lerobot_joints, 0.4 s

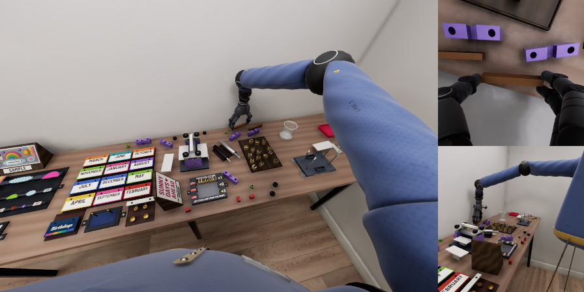R joints 95 3 -125 55 -61 22 21, 984 10 57, 4 1 -100, -60 80 -1, 111, tips 0 -68 177, 15 68 178, -15 64 178. Torso joints 808. Base. Camera 138 11 755, 65 12 -75, 18 -98 0
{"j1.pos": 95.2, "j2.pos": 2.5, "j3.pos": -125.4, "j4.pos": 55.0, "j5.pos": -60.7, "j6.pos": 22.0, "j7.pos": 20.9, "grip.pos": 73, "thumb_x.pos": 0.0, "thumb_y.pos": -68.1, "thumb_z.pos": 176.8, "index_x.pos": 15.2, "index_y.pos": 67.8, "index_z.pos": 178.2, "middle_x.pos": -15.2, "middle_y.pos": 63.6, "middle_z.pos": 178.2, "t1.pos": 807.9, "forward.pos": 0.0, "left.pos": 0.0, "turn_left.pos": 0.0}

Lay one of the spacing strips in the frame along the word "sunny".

{"j1.pos": 99.9, "j2.pos": 9.9, "j3.pos": -120.9, "j4.pos": 74.7, "j5.pos": -61.5, "j6.pos": 14.5, "j7.pos": 31.9, "grip.pos": 64, "thumb_x.pos": 0.0, "thumb_y.pos": -60.3, "thumb_z.pos": 177.6, "index_x.pos": 15.2, "index_y.pos": 59.8, "index_z.pos": 178.6, "middle_x.pos": -15.2, "middle_y.pos": 59.9, "middle_z.pos": 178.5, "t1.pos": 808.3, "forward.pos": 0.0, "left.pos": 0.0, "turn_left.pos": 0.0}
